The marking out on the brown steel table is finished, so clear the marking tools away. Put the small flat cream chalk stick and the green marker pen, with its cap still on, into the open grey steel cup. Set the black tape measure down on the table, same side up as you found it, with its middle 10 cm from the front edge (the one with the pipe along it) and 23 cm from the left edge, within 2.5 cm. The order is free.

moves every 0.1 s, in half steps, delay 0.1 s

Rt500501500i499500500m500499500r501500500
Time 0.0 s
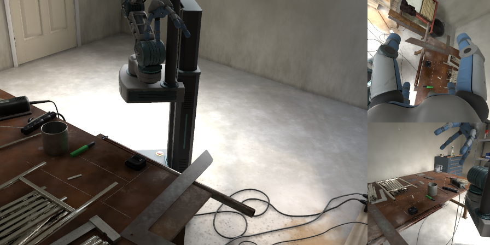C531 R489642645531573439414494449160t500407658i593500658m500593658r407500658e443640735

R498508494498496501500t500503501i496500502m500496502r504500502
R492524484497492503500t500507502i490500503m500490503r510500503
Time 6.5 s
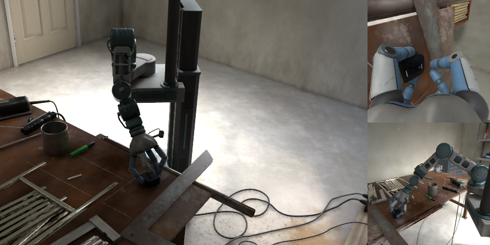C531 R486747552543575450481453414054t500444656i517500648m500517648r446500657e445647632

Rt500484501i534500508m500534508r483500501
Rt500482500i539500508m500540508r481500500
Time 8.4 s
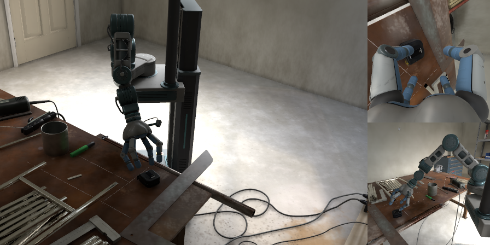C531 R475736555530575441462453420097t500442657i558500657m500557657r442500657e444635641

R455498511500538500500t500508500i488500499m500488499r512500499
R457498510500538500500t500502500i499500500m500500501r500500501
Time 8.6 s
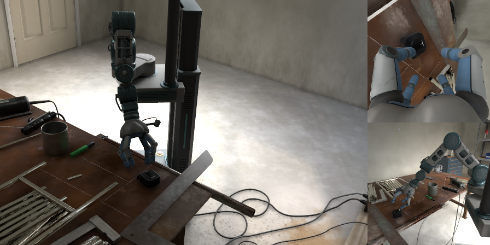C531 R470736556523575438452453426086t500446657i552500657m500552657r448500657e445633643

R457498510501536502500t500507499i489500499m500489499r511500499
R454500509501536502500t500502500i500500501m500500501r500500501
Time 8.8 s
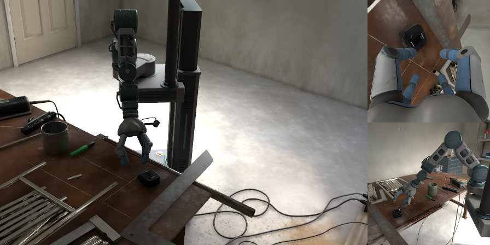C531 R465736557514575435442453433081t500449657i549500657m500549657r451500657e447631644

R456500508498538501500t500507499i490500498m500490498r511500498
R454498509498538501500t500503501i500500501m500500501r500500501
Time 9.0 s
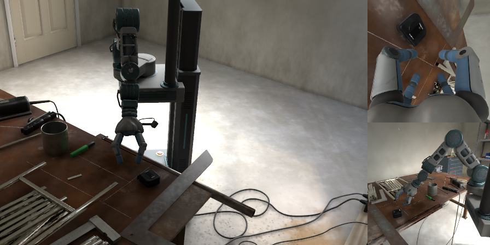C531 R460736558505575434434453441075t500452657i546500657m500546657r454500657e449630645

R456498508501538502500t500505499i490500498m500490498r510500498
R455498511501538502500t500503501i500500501m500500501r500500501
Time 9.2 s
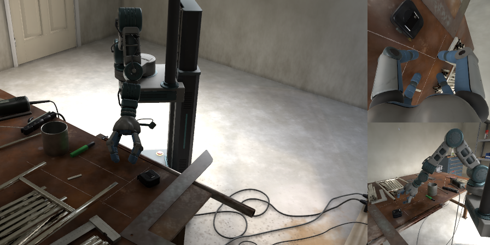C531 R455735559496575434426453452069t500455657i543500657m500543657r457500657e451629645

R456498508500536500500t500505499i492500498m500492498r509500498
R456498508500536500500t500513497i481500494m500481494r520500494
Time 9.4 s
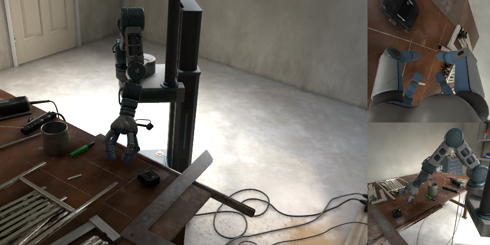C531 R450735560487575435420453462063t500457657i540500656m500540657r460500657e453629645

R454500509500538500500t500504501i497500501m500497501r503500501
R458500507499538503500t500501501
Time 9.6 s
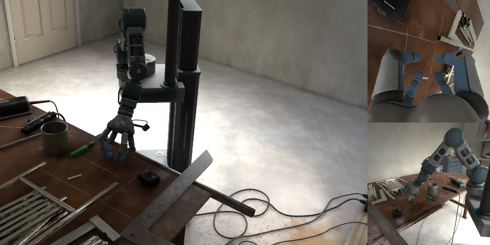C531 R445735561479575437416453473046t500465655i530500654m500530654r471500654e455629645

R456498508499538503500t500499501i501500502m500501502r499500502
R456498508500536500500t500511497i484500495m500484495r517500494
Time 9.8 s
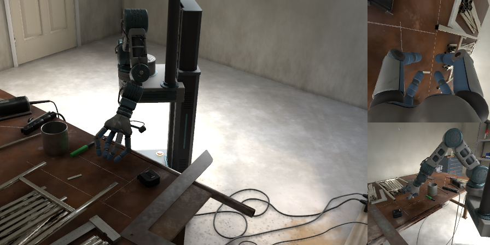C531 R440735562470575441413453485052t500463657i534500656m500534657r466500657e457630644

R454498509500536500500t500503501i497500501m500497501r504500501
R453498507500536500500t500502502i500500502m500501502r499500502
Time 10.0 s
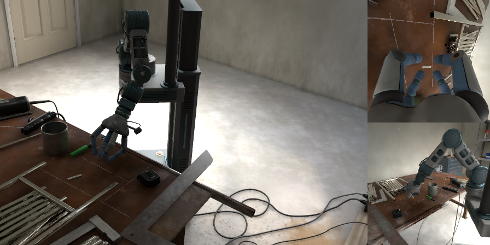C531 R435735563463575445412453497037t500469655i526500654m500526655r475500654e458631643

R456500508501536502500t500501502i503500503m500503503r496500503
R460500507501534502500t500504500
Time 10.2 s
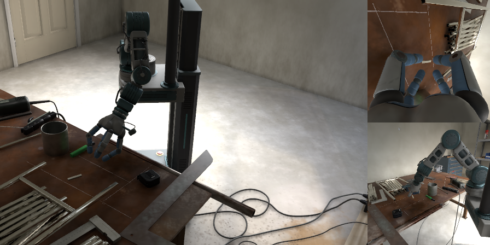C531 R430735564456575451412453509041t500468658i528500657m500529657r472500657e459632641

R463498505500530500500t500507498i491500497m500491497r510500497
R472498504500524500500t500514494i479500490m500478490r522500490
